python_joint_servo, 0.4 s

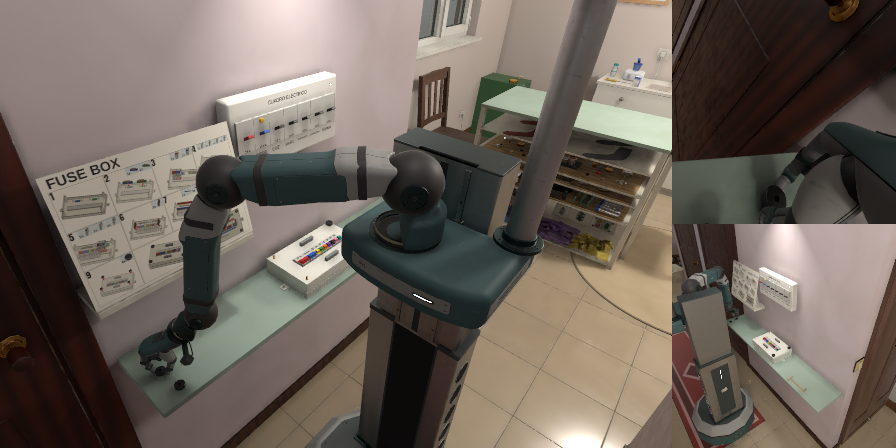R joints 52 87 84 -33 0, 421 -439 19, 5 -8 -100, 62 -78 9, 10, tips 15 28 124, 15 62 125, 6 44 66. Torso joints 888. Base. Camera 661 335 936, -63 -54 -56, -66 75 3
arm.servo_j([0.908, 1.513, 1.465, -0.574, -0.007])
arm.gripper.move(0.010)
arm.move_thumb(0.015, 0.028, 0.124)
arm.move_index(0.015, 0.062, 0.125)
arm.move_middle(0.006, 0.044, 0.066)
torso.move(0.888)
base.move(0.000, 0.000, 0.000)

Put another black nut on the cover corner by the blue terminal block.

arm.servo_j([0.969, 1.425, 1.625, -0.648, -0.007])
arm.gripper.move(0.000)
arm.move_thumb(0.017, 0.042, 0.120)
arm.move_index(0.017, 0.050, 0.121)
arm.move_middle(0.006, 0.044, 0.063)
